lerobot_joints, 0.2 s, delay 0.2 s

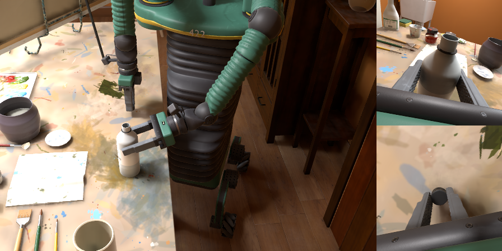R joints 2 49 0 131 -26 -1 -77, 356 -206 43, 1 0 -100, -98 -18 -1, 29. L joints 10 84 30 80 105 42 7, 638 -109 121, 49 -84 -25, -86 -50 0, 61. Torso joints 679. Camera 1478 291 944, -75 -18 -63, -26 97 3
{"right_j1.pos": 1.7, "right_j2.pos": 49.0, "right_j3.pos": -0.3, "right_j4.pos": 131.3, "right_j5.pos": -25.7, "right_j6.pos": -1.0, "right_j7.pos": -76.5, "right_grip.pos": 26, "left_j1.pos": 10.0, "left_j2.pos": 84.4, "left_j3.pos": 29.5, "left_j4.pos": 79.8, "left_j5.pos": 105.4, "left_j6.pos": 42.4, "left_j7.pos": 6.6, "left_grip.pos": 55, "t1.pos": 678.5}

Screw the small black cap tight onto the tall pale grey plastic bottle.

{"right_j1.pos": 10.2, "right_j2.pos": 42.3, "right_j3.pos": 13.3, "right_j4.pos": 123.8, "right_j5.pos": -31.6, "right_j6.pos": 16.8, "right_j7.pos": -86.9, "right_grip.pos": 21, "left_j1.pos": 10.0, "left_j2.pos": 84.4, "left_j3.pos": 29.5, "left_j4.pos": 79.8, "left_j5.pos": 105.4, "left_j6.pos": 42.4, "left_j7.pos": 6.7, "left_grip.pos": 50, "t1.pos": 678.4}
